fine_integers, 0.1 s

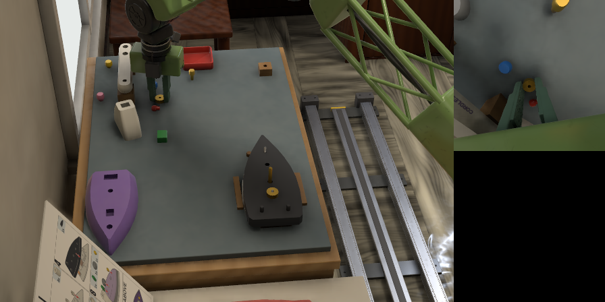R 1037 7 16, 0 0 -100, -83 -55 0, 21. Base. Camera -36 906 1054, 53 -55 -65, -72 -69 0
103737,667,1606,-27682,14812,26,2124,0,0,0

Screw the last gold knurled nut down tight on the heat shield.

103736,667,2262,-27682,14814,27,1319,-1,3,0
